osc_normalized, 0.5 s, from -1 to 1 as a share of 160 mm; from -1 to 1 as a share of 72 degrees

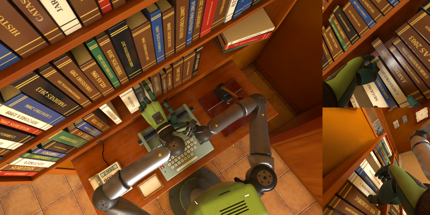R 527 -18 1364, 92 2 38, 1 100 -6, 60, tips 15 9 124, 21 84 125, 4 84 125, -13 85 122, -27 87 110. L 569 -1 1440, 83 -2 -56, -56 1 -83, 0, tips 33 -78 95, 30 -123 115, 5 -40 64, -10 -38 59, -22 -37 55. Camera 264 84 2252, 28 -13 -95, -56 -83 -6

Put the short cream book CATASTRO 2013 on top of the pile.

[0.105, -0.002, 0.126, 0.000, 0.000, 0.000, -0.26, 0.000, 0.000, 0.000, 0.000, 0.000, 0.000, 0.000, 0.000, 0.000, 0.000, 0.000, 0.000, 0.000, 0.000, 0.000, -0.324, 0.008, 0.050, 0.002, 0.101, -0.001, 1.00, 0.000, 0.000, 0.000, -0.003, 0.050, 0.012, 0.000, 0.000, 0.000, 0.000, 0.000, 0.000, 0.000, 0.000, 0.000]
